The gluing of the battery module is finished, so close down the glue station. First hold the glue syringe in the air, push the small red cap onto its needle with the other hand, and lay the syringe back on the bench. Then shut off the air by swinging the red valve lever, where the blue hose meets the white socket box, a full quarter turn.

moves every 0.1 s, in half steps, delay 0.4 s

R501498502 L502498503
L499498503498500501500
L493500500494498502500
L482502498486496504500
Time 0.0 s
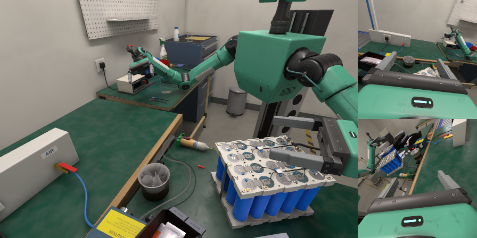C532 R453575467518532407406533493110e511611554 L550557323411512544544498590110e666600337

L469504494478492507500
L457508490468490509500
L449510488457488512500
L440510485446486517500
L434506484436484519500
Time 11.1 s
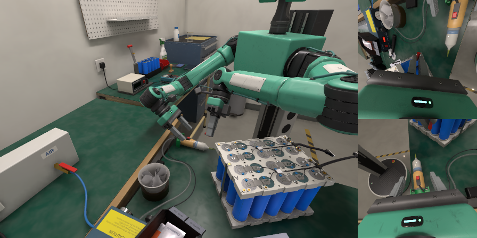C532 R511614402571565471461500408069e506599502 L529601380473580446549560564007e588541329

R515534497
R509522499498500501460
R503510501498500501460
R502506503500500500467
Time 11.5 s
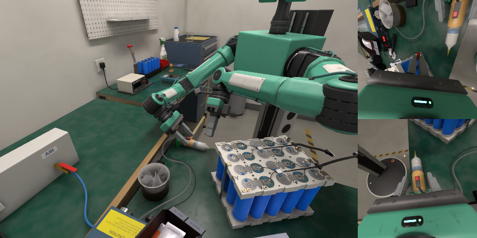C532 R514622401571564471462501407050e508602502 L529601380474580446549559564007e588541329

hold
R502502503
R502484503
R498462504500502500500
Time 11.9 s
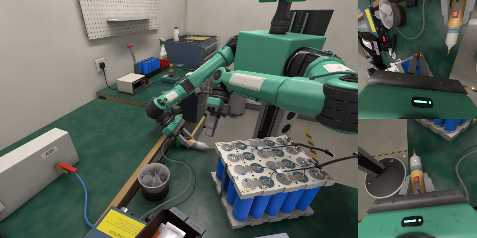C532 R515626400571564471462500407033e510604502 L530601380474580446549559564007e588541329

R484432506498510504500
R468416509494518509500
R450412514489528512500e476482540 L496496508e492494506
R442418517488534511500e479488545 L488496515e482492509
R448432516489530509500 L485496517e479490512
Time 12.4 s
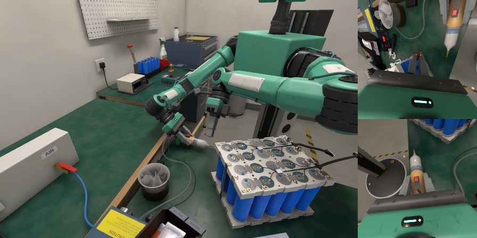C532 R515621400571564470461500408033e509603503 L529601379474580446549559564007e588541329

R460448512491522508500 L486498514e478488514
R478472507494514506500 L494498509e488490508
R495490503 L499498506
hold
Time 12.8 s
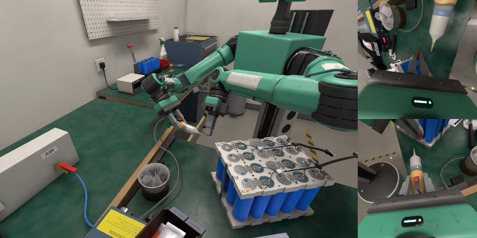C532 R504603403556567451442489419033e504599511 L528601381474580446549559564007e586540330

hold
R501498502 L501498502
hold
L501498502
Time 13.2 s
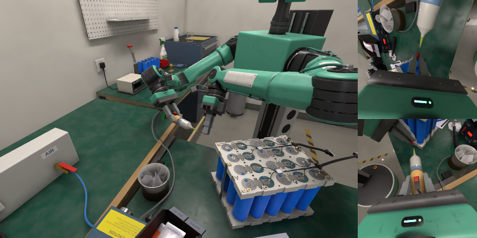C532 R500598404550567445436485424033e502598515 L526600383474580446549559564007e583538332

L497500502
L493502504
L492502506
L493502507
L491500508
L491498511
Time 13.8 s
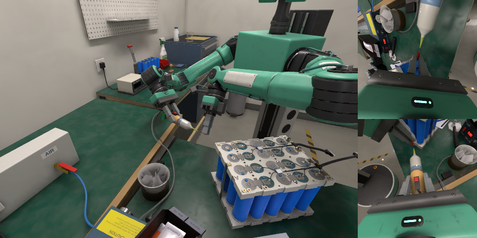C532 R500598404550567445436485424033e502598515 L526601383474580446549559564007e583538332

L489496512
L487496513503500498500
L485496517514502488500
L482494519522504483500
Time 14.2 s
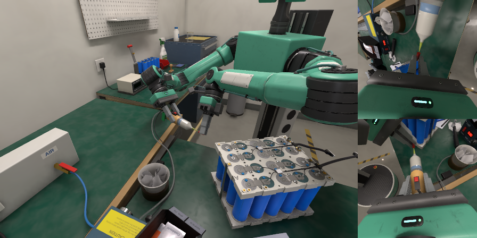C532 R500598404550567445437485424033e502598515 L524601384474580446549559564007e581538333

L478494522526504481500
L482496519524504479500
L487494513526504478500
L492494510529504478500
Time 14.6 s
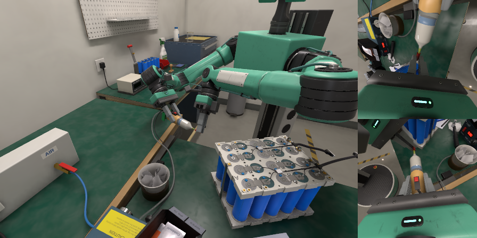C532 R500598404550567445437485424033e502598515 L520601386477583449552555566007e578538334

L496494508532504479500
L496494508533506478500
L494494506532504479500
L498496504527504482500
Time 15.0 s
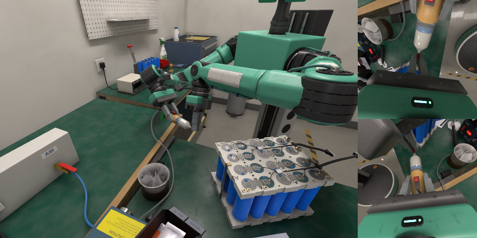C532 R498598405549567445436485425033e501597516 L517601389492594466561531573007e579540334

L508496497516502492500
L513496494
L508496494
L503498498
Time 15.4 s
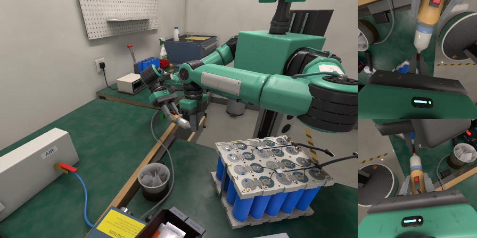C532 R498598405549567444436485425033e501597516 L517601389510599489566502575007e581543332

hold
hold
L503496501498500501509
hold
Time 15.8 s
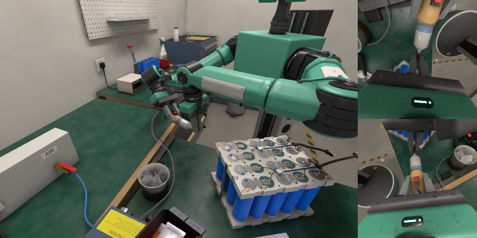C532 R500598404550567444436485425033e502598515 L519601388514599496567494574007e583545331

L505498497500500500509
L507498496500500500509
L507498496498500501509
L505498497497500499509e500494500
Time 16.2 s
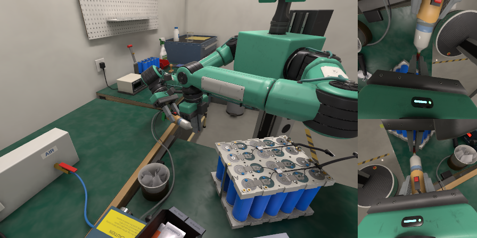C532 R500598404550567444436485425033e502598515 L519601388514599496567494574007e583545331

Le497494502
hold
L501498502498500501514
hold
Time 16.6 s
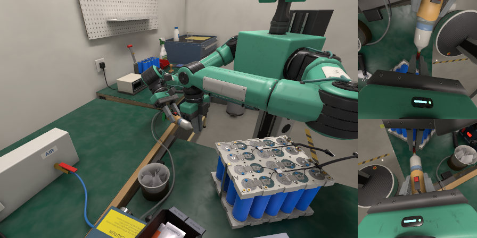C532 R500598404550566444436485425033e502598515 L520601387514599496567494574008e585545330

L503496501500500500505
L508484494
R504498502500498500500 L514468488
R516510494502492496500 L523454480
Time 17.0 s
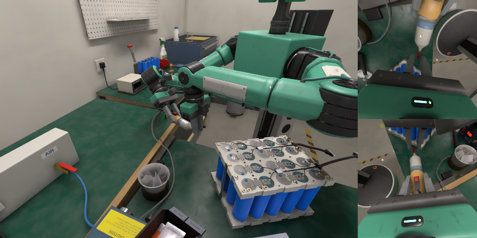C532 R500598404550567445436485424033e502598515 L520601387514599495567494574022e585544330

R529524486506484494500 L531446475500500500503
R545540477508476490500 L530452473
R554550473511470488500 L520464479
R551560476511470488500 L487478484498500504500
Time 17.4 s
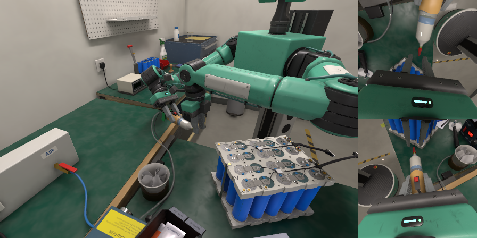C532 R500598404550567445437485424033e502597515 L521597385514599496567494574027e587542329

R543564481509474492500 L453490483498498511503
R525568491504484495500 L422494480498498516500e474494512
R511568498 L404492475499498520500
R504550502500498500500 L396492473497498524500
